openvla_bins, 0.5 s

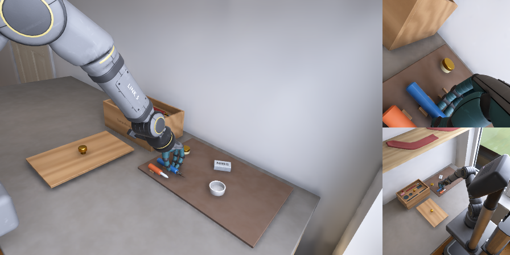R -60 119 733, -9 88 46, 64 -31 71, 11, tips 12 27 105, 18 51 106, 3 51 106. Base. Camera 472, 9 -88 -46

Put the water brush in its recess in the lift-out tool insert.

131 102 115 128 128 128 0 128 130 127 127 126 127 128 127 127 128 128 128
